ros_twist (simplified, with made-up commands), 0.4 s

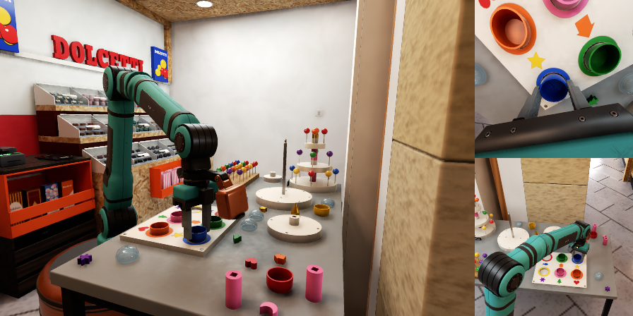R 722 -112 817, 0 0 -100, 0 100 0, 49. Camera 1222 -545 1101, -64 75 -15, 76 65 1

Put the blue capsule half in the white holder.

twist: {linear: {x: 0.000, y: 0.000, z: -0.005}, angular: {x: 0.00, y: 0.00, z: 0.00}}
gripper: {position: 0.064}
